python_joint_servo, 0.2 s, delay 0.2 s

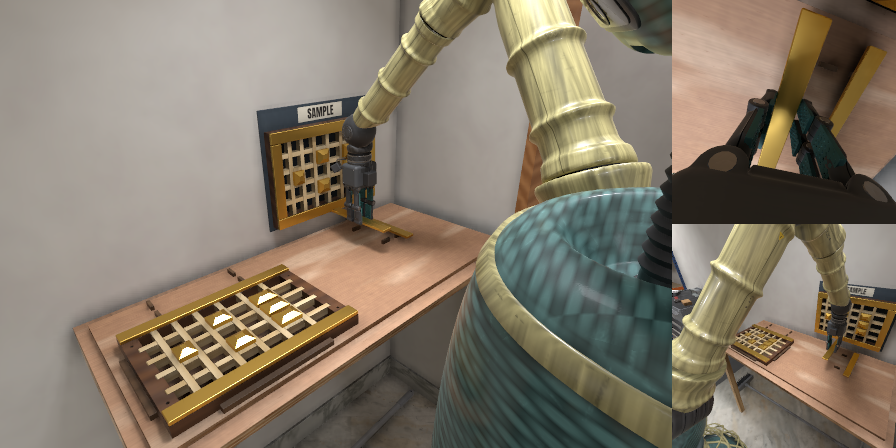R joints 154 22 -18 105 -16 -44 -2, 656 -529 102, 0 0 -100, -22 -98 0, 29. Torso joints 512. Camera 96 335 533, 54 -73 -41, -81 -58 -3
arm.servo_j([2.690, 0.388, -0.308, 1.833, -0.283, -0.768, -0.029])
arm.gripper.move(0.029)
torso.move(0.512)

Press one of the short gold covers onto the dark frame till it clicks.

arm.servo_j([2.690, 0.259, -0.196, 1.943, -0.222, -0.712, 0.097])
arm.gripper.move(0.000)
